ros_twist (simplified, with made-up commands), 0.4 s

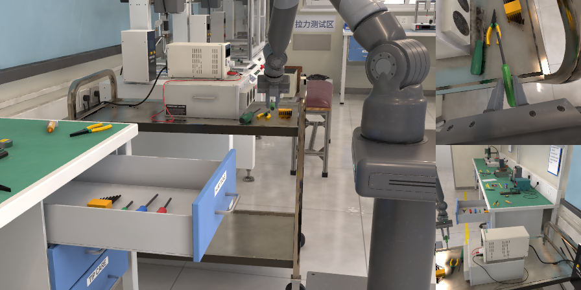R 409 -523 152, 8 -53 -84, -99 -14 -1, 20. Camera 200 1349 520, 21 -94 -27, -98 -21 0

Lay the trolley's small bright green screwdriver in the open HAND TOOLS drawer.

twist: {linear: {x: 0.046, y: 0.213, z: 0.079}, angular: {x: 0.01, y: 0.02, z: 0.28}}
gripper: {position: 0.000}
